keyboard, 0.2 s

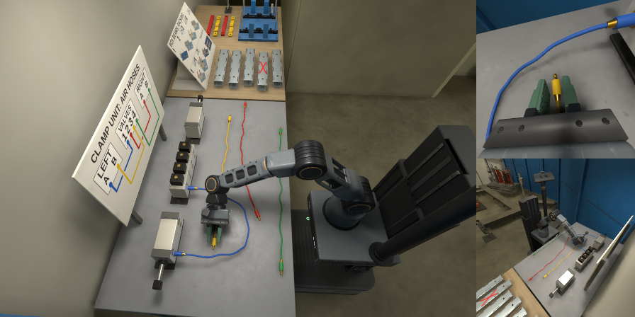R -99 902 277, -6 48 -87, -100 0 7, 24. Base. Camera 924, -1 82 57, 100 2 0

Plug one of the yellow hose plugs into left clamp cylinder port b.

> r2 w1 x24
